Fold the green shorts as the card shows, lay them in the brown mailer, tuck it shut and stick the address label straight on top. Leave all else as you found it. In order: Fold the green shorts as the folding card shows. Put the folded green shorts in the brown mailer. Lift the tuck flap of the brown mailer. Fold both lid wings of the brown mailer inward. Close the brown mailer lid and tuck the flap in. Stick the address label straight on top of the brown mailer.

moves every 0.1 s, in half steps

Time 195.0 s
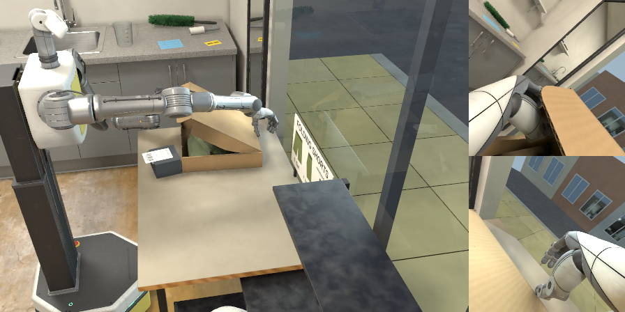C535 R530762677512599507588486546042t513517635i525575636m507575635r488576631e443688604 L454742723599509495495500400031t515473634i525426635m507426635r489421631e333775731

Rt499495501 Lm500499500r500499500
Rt499496501 Lr500502500
Rt500498500
Rt500499500 Lr500503500
Rt500501500 Lr500503500
Rt500502500
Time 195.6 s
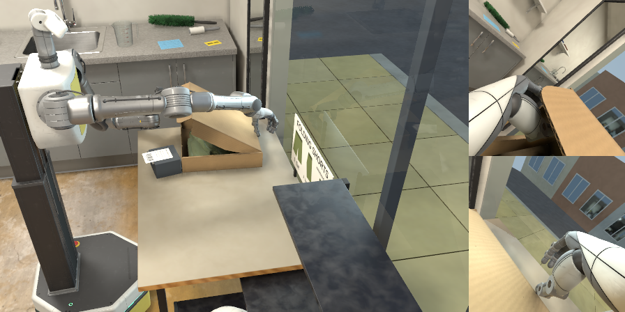C535 R529762677512599506588487546040t513519635i525575636m507575635r488576631e443688604 L454741722599509495495500400032t515473634i525425636m507426635r489424631e333775731

Rt501504500
Rt501505499 L498500499
Rt501506499 L496500498
Rt501507499
Rt501508499
Rt502510499
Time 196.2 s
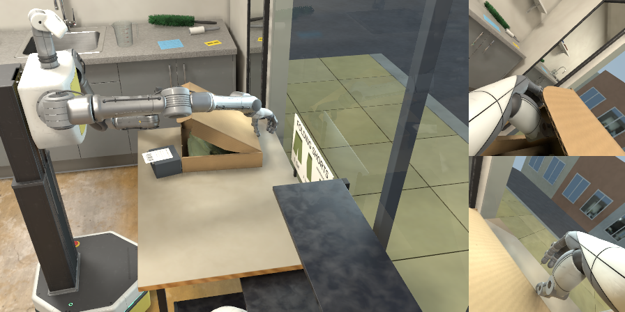C535 R529763677512599506588487546039t514520635i525575636m507575635r488576631e443688604 L453742722599509495495500400032t515473634i525425636m507426635r489425631e333776731

Rt502511499
Rt501503500
R495496497t500499500
R495500497t499497500 L493494496
R496502498 L495494497
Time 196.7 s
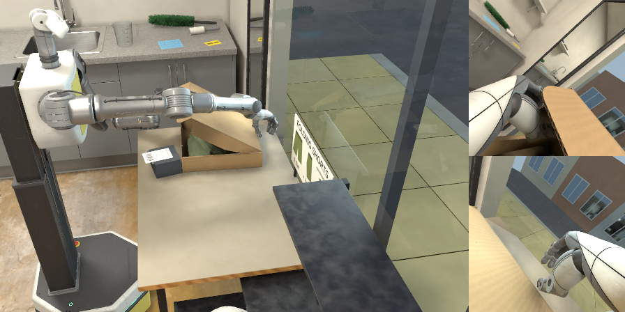C535 R530765677512599507588486546030t515528634i525575636m507575635r488576631e443689604 L454742723599509495495500400032t515473634i525425636m507426635r489425631e333776731

R496504498 L496496498
R497504496
R497506496
R496504498
R496504498
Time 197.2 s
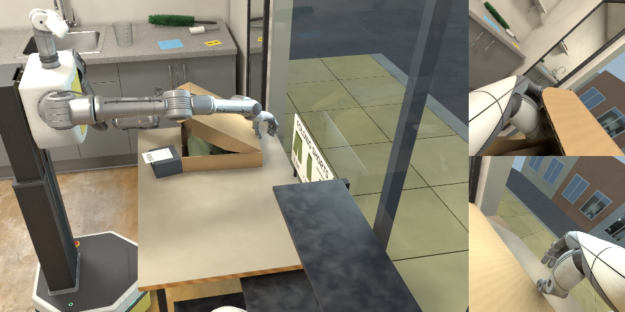C535 R530767677512599507588486546032t515527634i525575636m507575635r488576631e443691604 L453741722599509495495500400032t515473634i525425636m507426635r489425631e332776731

R503504499
R504506500
R504510500
R504510497
R499508497
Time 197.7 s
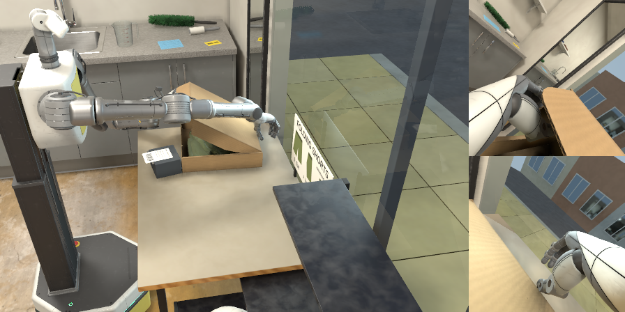C535 R532769677512599507588486546032t515527634i525575636m507575635r488576631e441697607 L453741722599509495495500400032t515473634i525425636m507426635r489425631e332776731

R497506496
hold
hold
hold
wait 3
R493496496
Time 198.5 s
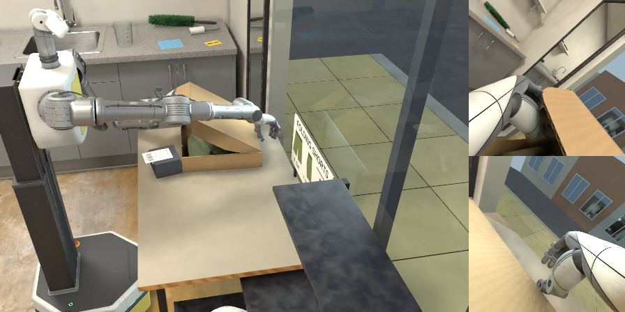C535 R532770677512599507588486546032t515527634i525575636m507575635r488576631e441698608 L453741722599509495495500400032t515473634i525425636m507426635r489425631e332776731

hold
hold
L486498497m500499500r500499500
L469500496502502501500t499504500i500496500m500496500r500496500
L451500496503502504500t499507500i500493500m500492500r500492500e461498512
